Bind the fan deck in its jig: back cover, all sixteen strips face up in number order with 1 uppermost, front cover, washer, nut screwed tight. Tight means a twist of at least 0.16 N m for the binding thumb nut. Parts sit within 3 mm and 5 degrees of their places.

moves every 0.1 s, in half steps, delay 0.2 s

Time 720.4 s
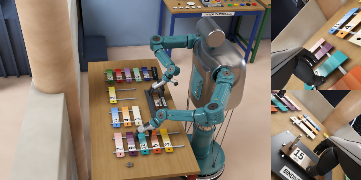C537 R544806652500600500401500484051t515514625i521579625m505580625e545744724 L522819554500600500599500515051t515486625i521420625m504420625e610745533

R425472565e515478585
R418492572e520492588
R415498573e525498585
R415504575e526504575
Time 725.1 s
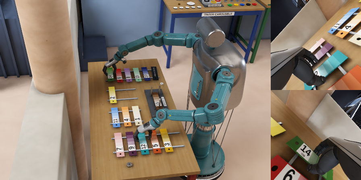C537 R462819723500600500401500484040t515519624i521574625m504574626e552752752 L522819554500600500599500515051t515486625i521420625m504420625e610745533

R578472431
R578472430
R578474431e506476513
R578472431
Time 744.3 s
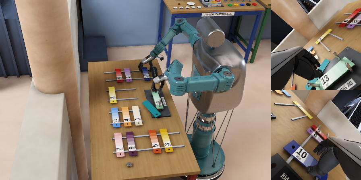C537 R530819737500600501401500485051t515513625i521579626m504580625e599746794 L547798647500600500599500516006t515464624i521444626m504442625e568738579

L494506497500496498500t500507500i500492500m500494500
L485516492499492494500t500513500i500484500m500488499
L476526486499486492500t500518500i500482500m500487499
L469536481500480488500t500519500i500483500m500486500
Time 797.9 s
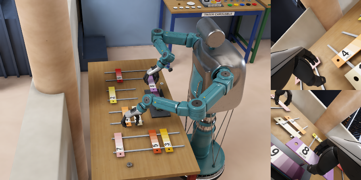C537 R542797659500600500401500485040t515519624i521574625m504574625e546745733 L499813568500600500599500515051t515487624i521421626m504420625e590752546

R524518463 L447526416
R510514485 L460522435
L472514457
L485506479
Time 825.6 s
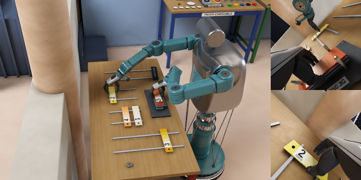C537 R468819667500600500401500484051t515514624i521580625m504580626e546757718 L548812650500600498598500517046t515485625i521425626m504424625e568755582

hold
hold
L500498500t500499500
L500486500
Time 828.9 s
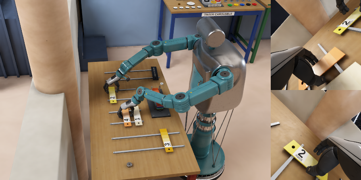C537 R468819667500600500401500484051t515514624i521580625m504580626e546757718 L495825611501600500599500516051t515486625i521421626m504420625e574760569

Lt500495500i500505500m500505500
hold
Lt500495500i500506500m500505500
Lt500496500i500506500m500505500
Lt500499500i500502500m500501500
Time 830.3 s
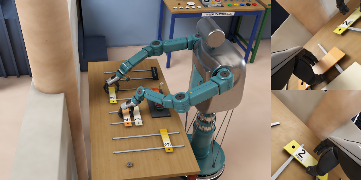C537 R468819667500600500401500484051t515514624i521580625m504580626e546757718 L496822611500600500599500516040t515481624i521427626m504426625e574758568

L552448539e505470481
L569444550500500500500e505470485
L578444557e501474492
L580442559e498474500
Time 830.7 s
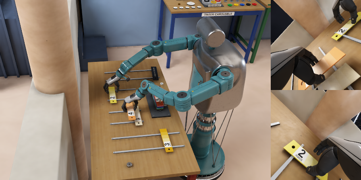C537 R468819667500600500401500484051t515514624i521580625m504580626e546757718 L505812618500600500599500516040t515481624i521427626m504426625e575753565

L582446560e493474507
L582446560e490474515
L585454562e484478526
L588468567e480486535
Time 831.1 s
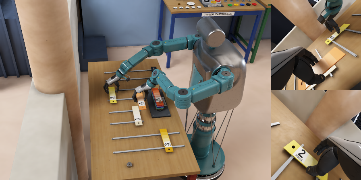C537 R468819667500600500401500484051t515514624i521580625m504580626e546757718 L524799632500600500599501516040t515481624i521427626m504426625e574747566

L590484567e479494545
L588498567e477502555
L576510555
L553518537
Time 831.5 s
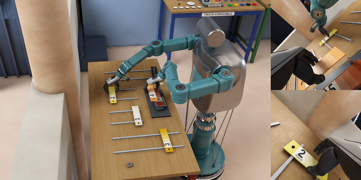C537 R468819667500600500401500484051t515514624i521580625m504580626e546757718 L541796644500600500599500516040t515481624i521427626m504426625e569746575

L527516521
hold
L502502502
hold
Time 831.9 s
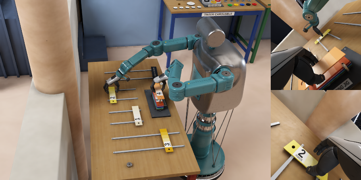C537 R468819667500600500401500484051t515514624i521580625m504580626e546757718 L549799650500600500599500516040t515481624i521427626m504426625e567748581

hold
L498508500
L496514499
L496516499
L498516500
L500518500
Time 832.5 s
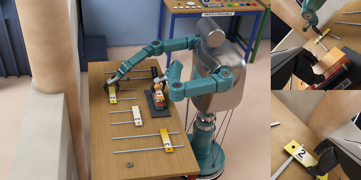C537 R468819667500600500401500484051t515514624i521580625m504580626e546757718 L548802650500600500599500516040t515481624i521427626m504426625e567750581

L500516500
hold
hold
hold
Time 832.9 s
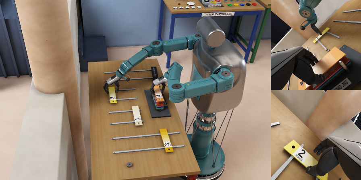C537 R468819667500600500401500484051t515514624i521580625m504580626e546757718 L548805650500600500599500516040t515481624i521427626m504426625e568752581

L500516500
L500530500500498500500
L500534500
L500526500t500484497i500511498e500508502
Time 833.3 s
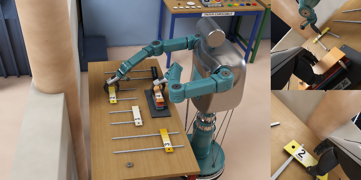C537 R468819667500600500401500484051t515514624i521580625m504580626e546757718 L548807650500600500599500516040t515481624i521427626m504426625e568753581

L500514500
L500504500
hold
hold
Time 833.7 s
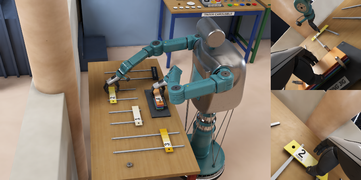C537 R468819667500600500401500484051t515514624i521580625m504580626e546757719 L548811650500600500599500517040t515481624i522427626m504426625e568755581

Lt500488498i499508499m501504499
Lt500496500i500503500m500502500
L500500500t500501500i500499500m500499500
Lt500501500i500499500
Lt500502500i500498500m500498500
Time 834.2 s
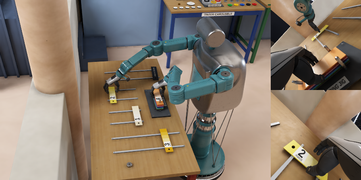C537 R468819667500600500401500484051t515514624i521580625m504580626e546757719 L548811650500600500599500517044t515483625i521425626m504424626e568755581

Lt500502500i500498500m500497500
Lt500504500i500495500m500496500
Lt500503500
Lt500501500
hold
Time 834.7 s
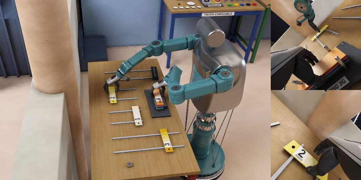C537 R468819667500600500401500484051t515514624i521580625m504580626e546757718 L548811650500600500599500517051t515487625i521420626m504420626e568755581

L500498500
L500486500
L501470496
L500452486
L503442470
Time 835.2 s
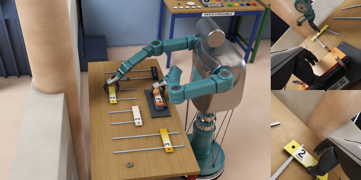C537 R468819667500600500401500484051t515514624i521580625m504580626e546757718 L548808649500600500599500517051t515486625i521420626m504420626e568753581

L505446444
L509456420e533466418
L511474405e548474402
L510492398e561488398
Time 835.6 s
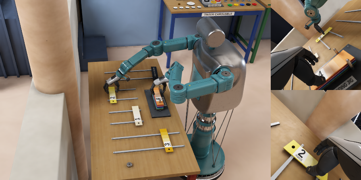C537 R468819667500600500401500484051t515514624i521580625m504580626e546757718 L549798641500600500599500516051t515486625i521420626m504420626e572747569

L511506396e573500400
L511512396e584502406
L508522398e593506412
L504532401500502500500e600510423
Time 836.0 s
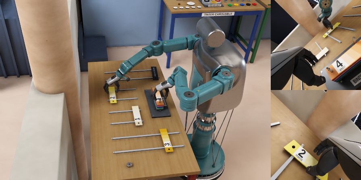C537 R468819667500600500401500484051t515514624i521580625m504580626e546757719 L551797619500600500599500516051t515486625i521420626m504420626e587745548

L504538401
L510538402
L516538403
L517538406
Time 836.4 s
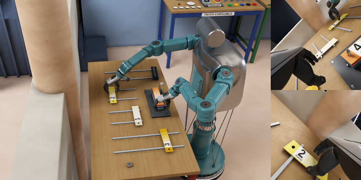C537 R468819667500600500401500484051t515514624i521580625m504580626e546757718 L552803598500600500599500515051t515486625i521420626m504420626e609748533

L515540405
L514540403
L511538405
L510536411
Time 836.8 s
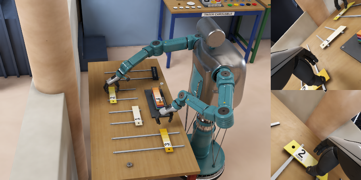C537 R468819667500600500401500484051t515514624i521580625m504580626e546757718 L556812578500600500599500515051t515486625i521420626m504420626e630748527

L507528430
L505518454
L502508478
hold
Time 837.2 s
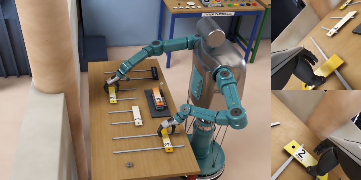C537 R468819667500600500401500484051t515514624i521580625m504580626e546757718 L558819561500600500599500516051t515486625i521420626m504420626e641747527

hold
hold
L500514502
L500526502
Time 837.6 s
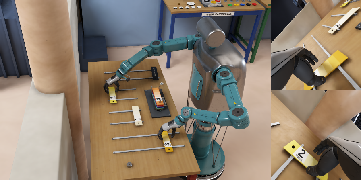C537 R468819667500600500401500484051t515514624i521580625m504580626e546757718 L558819560500600500599500516051t515486625i521420626m504420626e641747527

L500532502
L500528500
hold
L500504500
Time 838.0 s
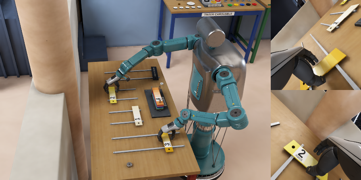C537 R468819667500600500401500484051t515514624i521580625m504580626e546757718 L558825560500600500599500516051t515486625i521420626m504420626e639748527

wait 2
Lt500494500i500506500m500506500
hold
Lt500494500i500506500m500506500
Lt501500500i500507500m500501500
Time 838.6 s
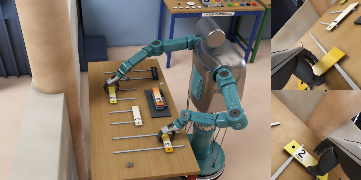C537 R468819667500600500401500484051t515514624i521580625m504580626e546757718 L558825560500600500599500516044t515483625i521424626m504424626e639749527

Lt501494499i499505499m500502499
Lt501488497i499507498m500504498
Lt501481496i499509497m500505498
Lt501483497i500510498
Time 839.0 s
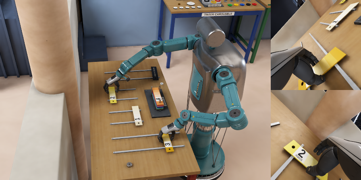C537 R468819667500600500401500484051t515514624i521580625m504580626e546757718 L558825560500600500599500516042t515483625i521427626m504426625e639749527

Li500511498m501506499
hold
L500492500
L500476502
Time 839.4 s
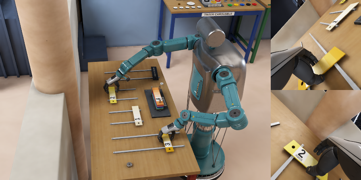C537 R468819667500600500401500484051t515514624i521580625m504580626e546757718 L558825560500600500599500516040t515481624i521426625m504426625e639749527

L497460516
L496450540
L493446566
L490444586e443496503
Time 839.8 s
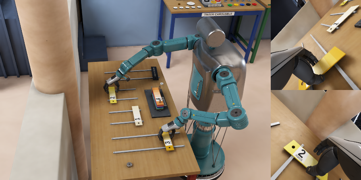C537 R468819667500600500401500484051t515514624i521580625m504580626e546757718 L557818564500600500599500516040t515481624i521426625m505426625e639748527

L487444595e422496508
L482442596e404492517
L480444598e395490524
L478444600e389486533
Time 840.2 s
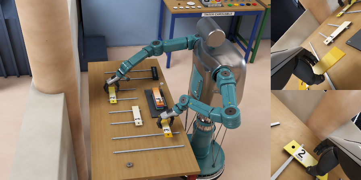C537 R468819667500600500401500484051t515514624i521580625m504580626e546757718 L555808580500600500599500516040t515481624i521426625m505426625e623747528

L483454603e385486548
L493470608e385490561
L498486611e387496575
L500494613e390500590
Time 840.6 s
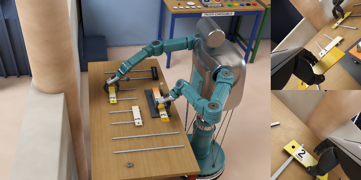C537 R468819667500600500401500484051t515514624i521580625m504580626e546757718 L551797601500600500599500516040t515481624i521427625m505426625e599744538

L496500615e399504599
L491500616e410504607
L489502616e424506609
L490506614e438508610
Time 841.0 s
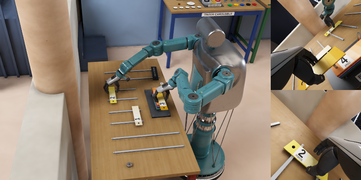C537 R468819667500600500401500484051t515514624i521580625m504580626e546757718 L551796628500600500599500516040t515481624i521427625m505426625e577745559

L491510594
L494518564
L497518534
hold
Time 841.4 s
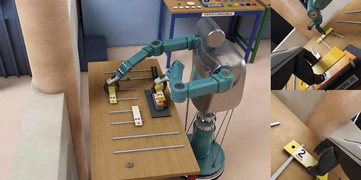C537 R468819667500600500401500484051t515514624i521580625m504580626e546757718 L549798648500600499599500516040t515481624i521427625m505426625e568747579

hold
hold
L498506500
L496512499498500500500
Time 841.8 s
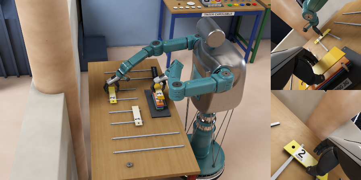C537 R468819667500600500401500484051t515514624i521580625m504580626e546757718 L549799649500600500599500516040t515481624i521427625m505426625e567748580

L496516499
L498516500
L500518500
L500516500
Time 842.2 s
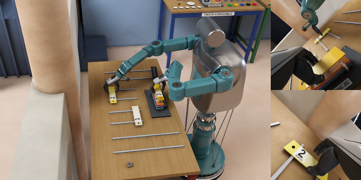C537 R468819667500600500401500484051t515514624i521580625m504580626e546757718 L548802649500600499599500516040t515481624i521427625m505426625e567749581

L500510500
hold
hold
hold
